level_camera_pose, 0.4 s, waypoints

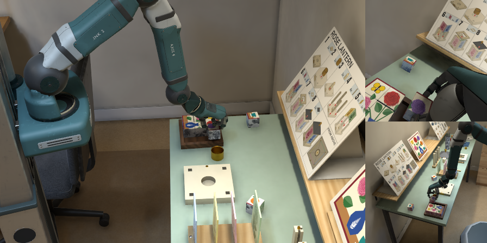R 63 1051 1348, 0 96 27, 100 -1 4, 23, tips 15 20 124, 16 72 125, 7 44 68. Base. Camera 1129, -2 60 80, 100 4 0
R516763587500596527600499504023t500500500i500500500m500500500 B500500500

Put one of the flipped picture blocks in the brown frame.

R514765588499596527600500505008t500504499i500497499m500500501
